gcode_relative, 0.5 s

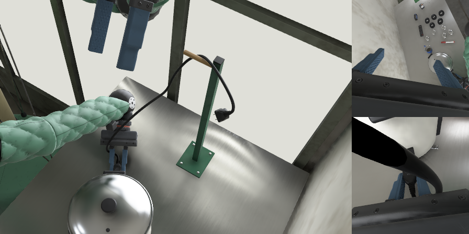R 734 101 898, 56 -67 -49, -77 -64 0, 25. L 882 3 1619, 27 -65 -71, -80 26 -54, 110. Camera 1161 -227 2006, -32 45 -83, 76 65 7

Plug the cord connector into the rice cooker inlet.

T1 G91 G1 X-1.1 Y-0.3 Z0.6 A-10.7 B12.3 C-1.2 S0.8
T2 G91 G1 X0.0 Y-0.2 Z0.0
